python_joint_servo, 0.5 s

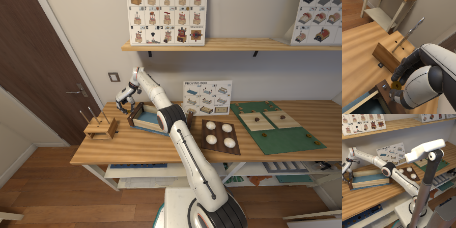R joints -29 59 34 7 94 -107, 654 477 1039, -1 -1 -100, -23 97 -1, 19, tips 22 44 177, 34 83 178, 8 85 177, -14 61 79, -32 60 72. Torso joints 544. Base. Head 0 44. Camera 25 159 1614, 72 0 -70, 0 -100 0
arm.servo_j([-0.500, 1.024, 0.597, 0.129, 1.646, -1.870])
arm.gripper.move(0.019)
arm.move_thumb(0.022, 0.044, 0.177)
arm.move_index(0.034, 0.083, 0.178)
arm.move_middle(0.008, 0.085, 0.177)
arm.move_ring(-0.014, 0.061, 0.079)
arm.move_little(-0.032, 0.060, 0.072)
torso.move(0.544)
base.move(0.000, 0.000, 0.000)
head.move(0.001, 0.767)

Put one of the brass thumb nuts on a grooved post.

arm.servo_j([-0.502, 1.032, 0.598, 0.144, 1.632, -1.879])
arm.gripper.move(0.005)
arm.move_thumb(0.023, 0.057, 0.174)
arm.move_index(0.032, 0.077, 0.176)
arm.move_middle(0.008, 0.079, 0.175)
arm.move_ring(-0.014, 0.062, 0.079)
arm.move_little(-0.031, 0.060, 0.072)
